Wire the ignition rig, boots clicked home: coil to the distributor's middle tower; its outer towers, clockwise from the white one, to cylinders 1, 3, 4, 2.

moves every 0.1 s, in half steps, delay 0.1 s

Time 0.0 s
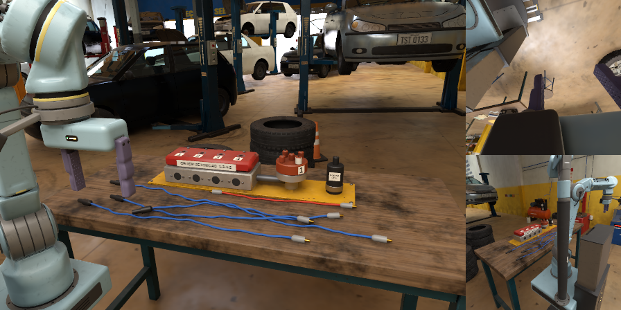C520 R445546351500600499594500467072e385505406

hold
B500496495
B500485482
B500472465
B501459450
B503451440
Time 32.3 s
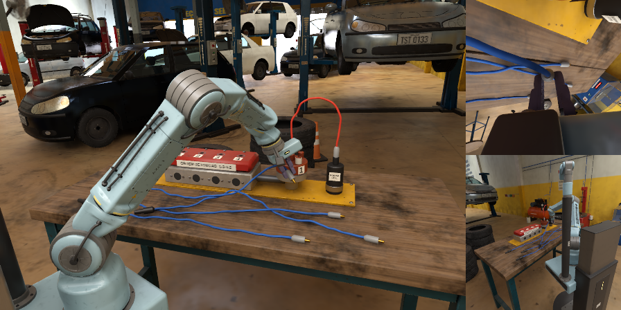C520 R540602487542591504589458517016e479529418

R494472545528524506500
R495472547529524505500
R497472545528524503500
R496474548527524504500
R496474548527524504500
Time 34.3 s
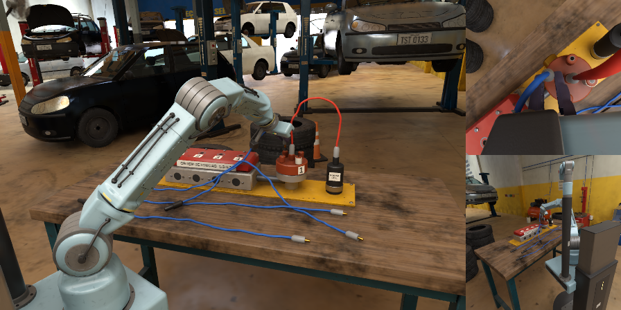C520 R543587530553572545566499425016e480534435

R501508502497502499500
R502514503
R501512502
R502508499
R500506500
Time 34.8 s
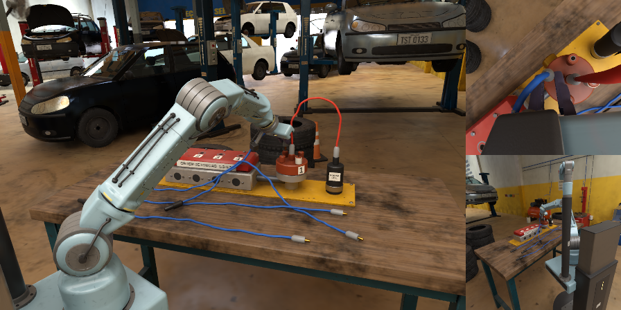C520 R544589530554572544565498424016e481535436

R500508500
R499508498
R500508500
hold
hold
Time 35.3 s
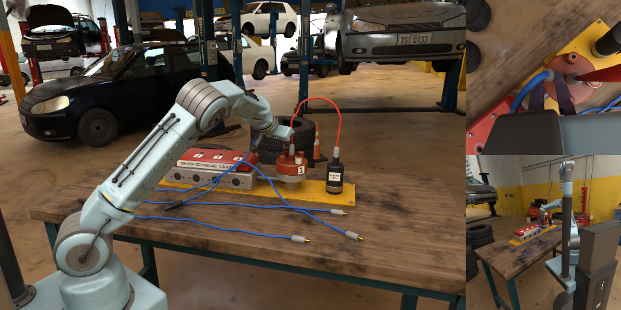C520 R543591530554572544565498424016e481535436

R502510499
R502516499
R502520499
R503522501
R503528501e511514502
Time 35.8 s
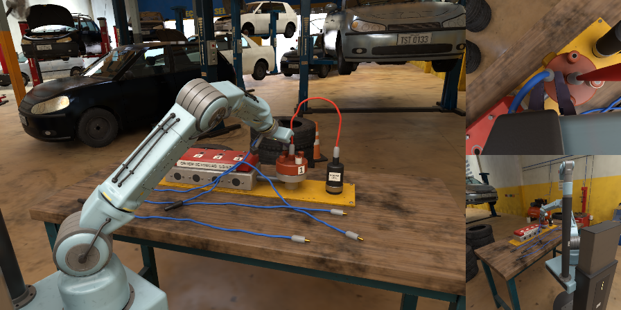C520 R543592530554571545565498424016e481535436

R503532501
R503528501
hold
R503518501496500505500
R503510501
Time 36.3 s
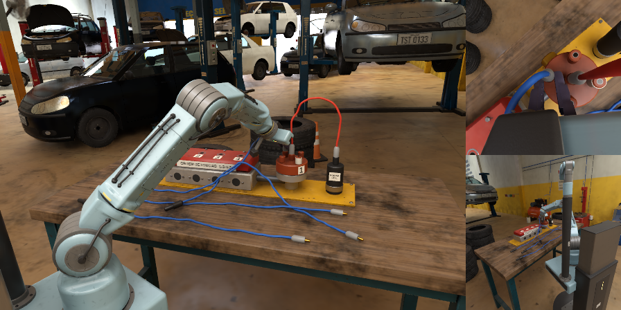C520 R543593530555570545565498424016e481536436

R503504501
R503498501
hold
R502496499
hold
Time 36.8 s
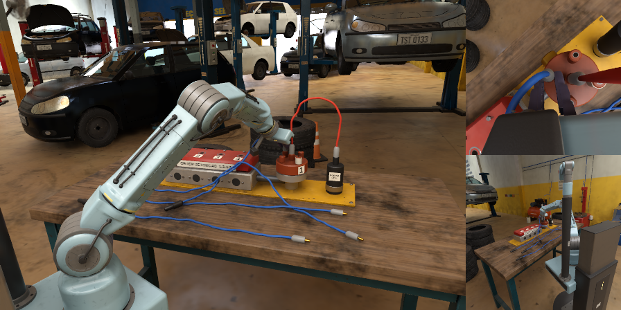C520 R543593530553572544565498424016e482536436

hold
R502498499500500500510
R502498499502500499504
hold
hold
hold
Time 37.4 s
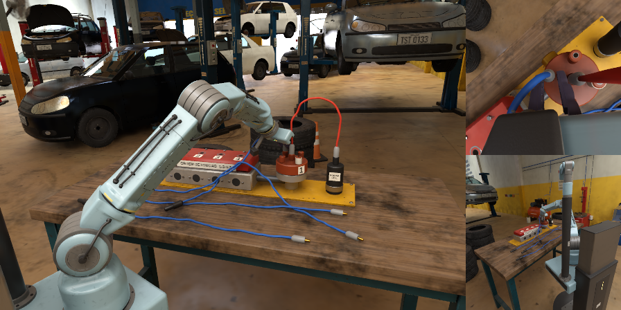C520 R543593530553572545565498424020e482536436

hold
R499500503
R498500504497500499504
R496500501
R492498496500500500500
R485492488
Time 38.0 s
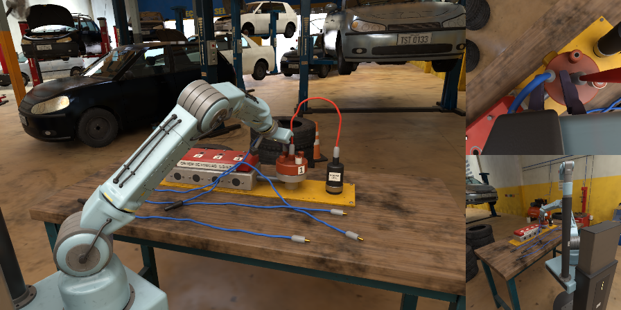C520 R542593530554572544565498424024e481536436

R480488484
R482488483492494498500
R488494482483486497500
R495498474478480495500
R501500466475476495503
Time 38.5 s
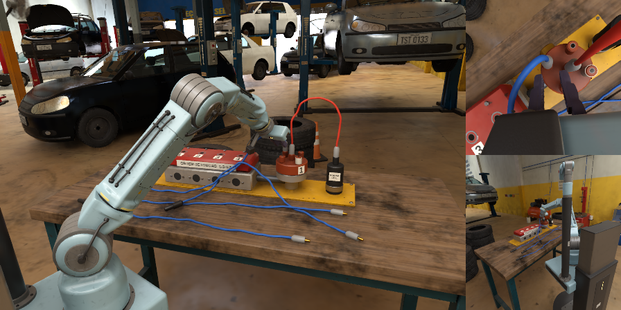C520 R539591526552575542570491430024e479532433

R507506460473476496500
R511510459471476495500
R516512458472474494500
R517514457472474494500
R520516458471474495500
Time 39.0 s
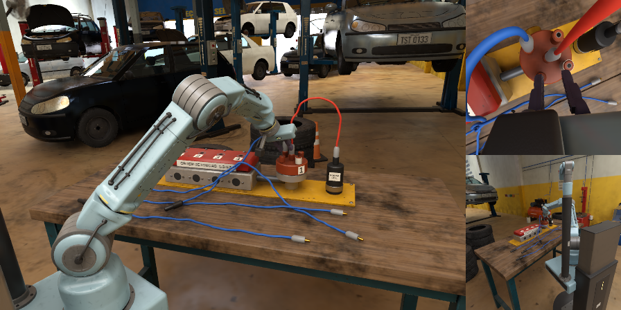C520 R541593515547582533584471453027e481532428

R522516461472476494500
R522516461472476494503e514512488
R523516458472474494500
R524516460472474494500
R523516463472476494500
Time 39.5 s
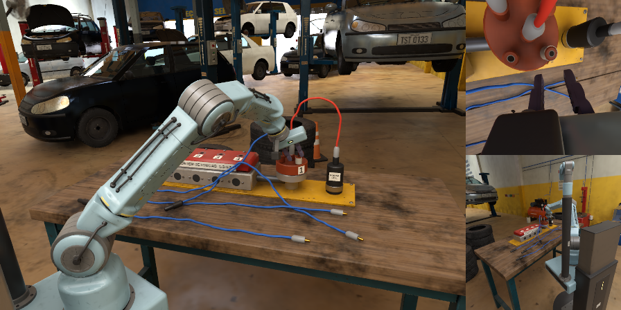C520 R548597502544588519590458487030e484535424

R523518463471476495500
R525518462471474495500
R525518462472474494503
R525518462472476494500
R525518465472476494500
